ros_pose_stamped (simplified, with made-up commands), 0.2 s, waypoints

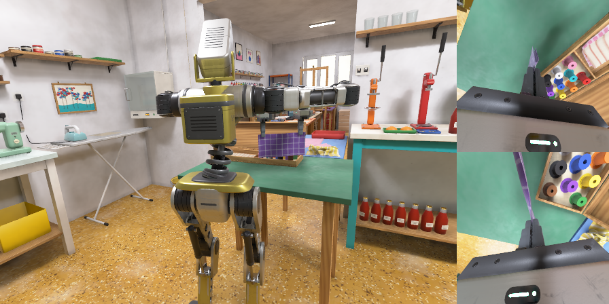R 410 -332 196, 0 0 -100, 96 28 0, 2. L 359 -142 195, 0 0 -100, 96 28 0, 2. Base. Camera -855 -281 399, 94 26 -23, 25 -97 -5
right_pose: {position: {x: 0.4102, y: -0.3323, z: 0.1957}, orientation: {x: -0.600, y: -0.800, z: -0.002, w: 0.001}}
right_gripper: {position: 0.0019}
left_pose: {position: {x: 0.3591, y: -0.1420, z: 0.1945}, orientation: {x: -0.601, y: -0.799, z: 0.000, w: 0.001}}
left_gripper: {position: 0.0020}
base: {forward: 0.0000, left: 0.0000, turn_left: 0.000}

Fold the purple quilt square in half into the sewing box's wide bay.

right_pose: {position: {x: 0.4129, y: -0.3132, z: 0.1957}, orientation: {x: -0.612, y: -0.791, z: -0.005, w: -0.005}}
right_gripper: {position: 0.0006}
left_pose: {position: {x: 0.3677, y: -0.1216, z: 0.1945}, orientation: {x: -0.613, y: -0.790, z: -0.004, w: -0.005}}
left_gripper: {position: 0.0019}
